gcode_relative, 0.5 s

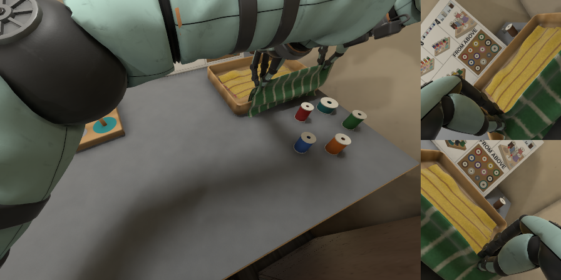R 717 -296 94, 5 3 -100, 91 41 6, 0, tips 11 33 105, 18 41 105, 6 44 107. L 642 -121 95, 6 2 -100, -93 -36 -6, 0, tips 13 -33 106, 18 -43 106, 2 -38 105. Base. Head 0 28. Camera 306 -2 313, 60 0 -80, 0 -100 0

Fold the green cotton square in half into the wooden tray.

T1 G91 G1 X1.6 Y0.1 Z49.2 A1.7 B-3.8 C0.0 S0.0
T1 M100 (thumb) 1.0 5.0 -4.1
T1 M100 (index) -0.2 -3.2 -2.0
T1 M100 (middle) 0.3 -2.3 -1.4
T2 G91 G1 X1.4 Y1.0 Z49.1 A1.1 B-4.3 C-1.2 S0.5
T2 M100 (thumb) 1.2 -5.2 -3.6
T2 M100 (index) -0.7 3.1 -1.9
T2 M100 (middle) 0.2 2.2 -1.7
